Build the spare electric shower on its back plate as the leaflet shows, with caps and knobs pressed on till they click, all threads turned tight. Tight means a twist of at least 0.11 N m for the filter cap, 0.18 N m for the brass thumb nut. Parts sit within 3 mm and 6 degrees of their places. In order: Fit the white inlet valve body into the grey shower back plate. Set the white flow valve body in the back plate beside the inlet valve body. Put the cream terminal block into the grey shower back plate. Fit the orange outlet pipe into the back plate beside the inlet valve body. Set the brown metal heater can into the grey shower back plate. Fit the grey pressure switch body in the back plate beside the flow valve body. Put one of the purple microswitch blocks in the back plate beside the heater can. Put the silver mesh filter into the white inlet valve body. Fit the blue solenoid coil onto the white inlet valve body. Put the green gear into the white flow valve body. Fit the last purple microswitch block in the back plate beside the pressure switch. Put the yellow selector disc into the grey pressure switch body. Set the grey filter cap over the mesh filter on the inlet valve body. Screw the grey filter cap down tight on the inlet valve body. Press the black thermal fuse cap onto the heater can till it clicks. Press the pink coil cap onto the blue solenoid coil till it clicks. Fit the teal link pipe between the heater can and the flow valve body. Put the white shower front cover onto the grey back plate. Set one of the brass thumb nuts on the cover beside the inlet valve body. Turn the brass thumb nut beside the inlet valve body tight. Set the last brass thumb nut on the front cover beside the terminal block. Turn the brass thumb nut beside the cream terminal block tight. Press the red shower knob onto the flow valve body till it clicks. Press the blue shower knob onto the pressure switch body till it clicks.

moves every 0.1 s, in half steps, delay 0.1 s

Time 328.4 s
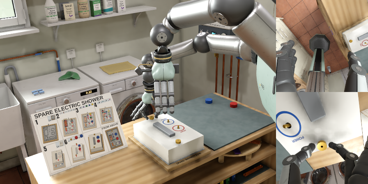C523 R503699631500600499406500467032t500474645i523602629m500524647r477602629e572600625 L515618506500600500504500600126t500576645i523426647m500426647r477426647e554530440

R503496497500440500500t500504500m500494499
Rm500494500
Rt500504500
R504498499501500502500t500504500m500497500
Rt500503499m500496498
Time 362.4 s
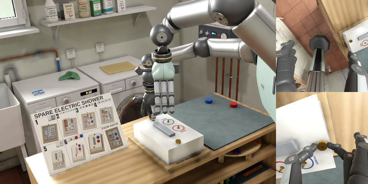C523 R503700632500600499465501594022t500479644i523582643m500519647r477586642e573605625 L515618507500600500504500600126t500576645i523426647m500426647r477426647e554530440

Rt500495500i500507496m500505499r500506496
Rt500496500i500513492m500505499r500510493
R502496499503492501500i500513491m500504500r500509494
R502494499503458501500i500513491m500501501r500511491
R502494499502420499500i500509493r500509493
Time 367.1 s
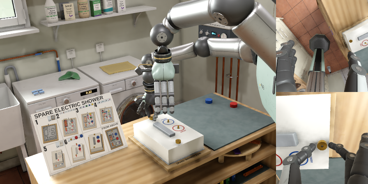C523 R504699632500600499435501576031t500475645i523596635m500524646r477596635e573604625 L515618507500600500504500600126t500576645i523426647m500426647r477426647e554530440

R503498497500382500500i500504496
R504498499500384500500r500503497
R504498499500384500500e490484495
R503496497500386500500i500504496
R503496497500382500500i500504496
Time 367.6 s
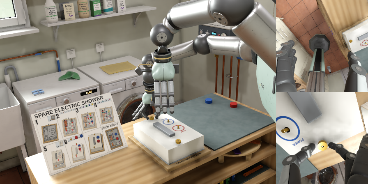C523 R504700632500600499402500478032t500474645i523599633m500524646r477599632e573601626 L515618507500600500504500600126t500576645i523426647m500426647r477426647e554530440

R503498497500394500500t500501500m500499500r500503497
R503496497500434500500t500504500m500496500
hold
Rt500504500i500504496m500496500
Rt500504500m500496500
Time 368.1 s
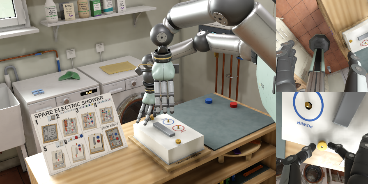C523 R504699631500600499443499418028t500476645i523598633m500522646r477599632e572598625 L515618506500600500504500600126t500576645i523426647m500426647r477426647e554530440

Rt500504500m500501500
Rt500504500
Rt500506498i500504497m500489497r500503497
Rt500516494i500501499m500473489r500500499
Rt500518492i500497503m500470487r500496503
Rt500519492i500493505m500470486r500495504
R502498499501504502500t500523489i500494505m500466482r500495503
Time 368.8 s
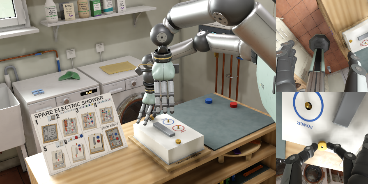C523 R504699631500600499442499418019t500481644i523599633m500518646r477596635e572598625 L515618506500600500504500600126t500576645i523426647m500426647r477426647e554530440

R502498499501516502500t500527486i500493505m500462477r500497502
R500498500500554500500t500530484i500493504m500457473
R500498500500590500500t500532481i500495504m500453467r500501499
R498498501500606500500t500535478i500494503m500450461r500502499e493510494
R499498503502610499500i500494504m500449460
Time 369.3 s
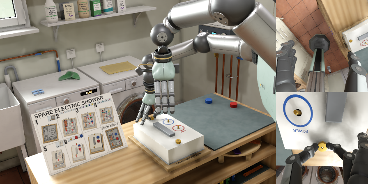C523 R504699631500600499417499444016t500483644i523588640m500517646r477587641e573600626 L515618506500600500504500600126t500576645i523426647m500426647r477426647e554530440

R500498504502600499500i500496502
R502498506503584501500i500496502
R503498507501566502500
R505498507500550500500
R505498509502530499500t500535478i500497501m500451461
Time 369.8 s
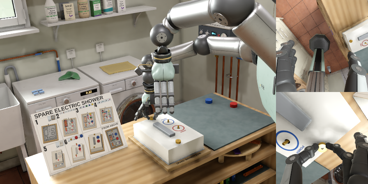C523 R503700630500600499402500518015t500483643i523582643m500516645r477588641e573603625 L515618506500600500504500600126t500576645i523426647m500426647r477426647e554530440

R507498508502512499500
R507498508
Ri500498501
hold
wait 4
R507498508502524499500
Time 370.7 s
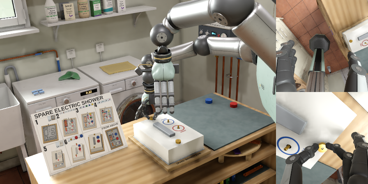C523 R503700630500600499406500534015t500483643i523578645m500516645r477588641e573603625 L515618506500600500504500600126t500576645i523426647m500426647r477426647e554530440

R507498508502544499500
R508498510502544499500
R510498509502534499500
R510498509502522499500
hold
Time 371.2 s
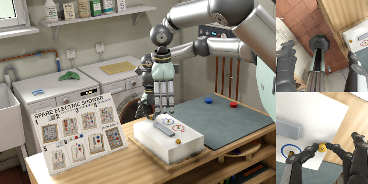C523 R503700630499600499418500557014t500483643i523578645m500516645r477588641e573604625 L515618506500600500504500600126t500576645i523426647m500426647r477426647e554530440

hold
hold
hold
Rt500523486m500464472
Rt500518490i500498500m500470479r500499500
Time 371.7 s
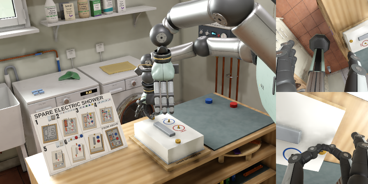C523 R502699630499600499420500560000t500493639i523578645m500504641r477588640e573604625 L515618506500600500504500600126t500576645i523426647m500426647r477426647e554530440

Rt500514494i500497501m500476486r500499501
Rt500508497i500496501m500483491r500499501
Rt500505500i500499501m500490496
Rt500502501m500495499r500501499
Rt500500502i500502499m500499501r500502499
